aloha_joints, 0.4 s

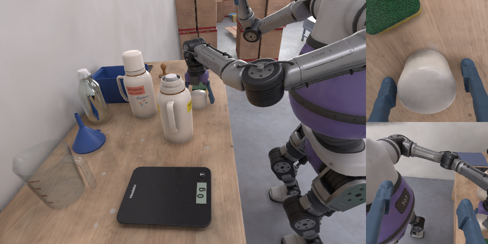R joints 51 38 -8 117 -51 90 -5, 340 -159 371, -24 92 -31, 94 14 -32, 100. L joints 71 7 -74 68 68 -95 138, 550 20 25, -1 0 -100, -99 17 1, 100. Torso joints 257. Camera 491 793 463, 14 -81 -57, -99 -10 -10
[1.242, 0.121, -1.288, 1.190, 1.185, -1.662, 2.407, 1.00, 0.884, 0.671, -0.141, 2.046, -0.886, 1.570, -0.094, 1.00, 0.257]

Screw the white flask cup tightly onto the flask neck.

[1.242, 0.120, -1.287, 1.189, 1.185, -1.662, 2.406, 0.66, 0.884, 0.671, -0.141, 2.046, -0.886, 1.570, -0.094, 1.00, 0.257]
